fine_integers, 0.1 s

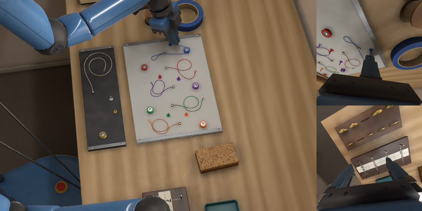R 482 -187 93, 0 0 -100, 0 100 0, 94. L 490 451 35, 29 -12 -95, 41 91 0, 2. Base. Camera 538 -501 1372, -5 47 -88, 100 7 -2
48166,-18732,9270,36,31414,-4,9400,49040,45143,3531,5902,27669,-906,152,0,0,0

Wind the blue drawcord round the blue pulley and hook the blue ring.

48140,-18759,9272,36,31411,0,9400,49077,45161,3417,5901,27667,-904,16,-1,-1,1
